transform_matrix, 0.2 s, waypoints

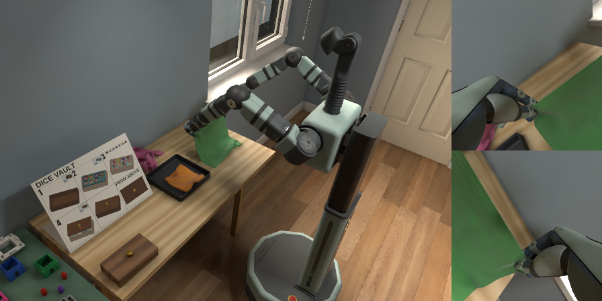R 621 -111 140, 0 -6 -100, 99 14 -1, 0, tips 12 37 105, 19 42 106, 2 39 106, -10 38 102. L 630 126 144, -1 -34 -94, -100 7 -1, 0, tips 12 -40 104, 22 -43 106, 2 -39 105, -8 -36 47. Base. Camera -263 1276 1194, 41 -67 -62, -82 -57 8
right matrix: -0.136 0.991 0.001 0.621 0.989 0.136 -0.061 -0.111 -0.061 -0.008 -0.998 0.140; gripper: 0.000; thumb: 0.012 0.037 0.105; index: 0.019 0.042 0.106; middle: 0.002 0.039 0.106; ring: -0.010 0.038 0.102
left matrix: -0.068 -0.998 -0.014 0.630 -0.939 0.069 -0.338 0.126 0.338 -0.009 -0.941 0.144; gripper: 0.000; thumb: 0.012 -0.040 0.104; index: 0.022 -0.043 0.106; middle: 0.002 -0.039 0.105; ring: -0.008 -0.036 0.047
base: 0.000 0.000 0.000

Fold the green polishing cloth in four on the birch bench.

right matrix: -0.128 0.992 0.000 0.630 0.990 0.128 -0.057 -0.111 -0.057 -0.007 -0.998 0.131; thumb: 0.014 0.052 0.098; index: 0.017 0.033 0.102; middle: 0.004 0.034 0.103; ring: -0.010 0.039 0.102
left matrix: -0.068 -0.998 -0.010 0.638 -0.940 0.068 -0.334 0.127 0.334 -0.013 -0.942 0.135; thumb: 0.014 -0.055 0.099; index: 0.017 -0.032 0.102; middle: 0.004 -0.033 0.101; ring: -0.008 -0.035 0.048
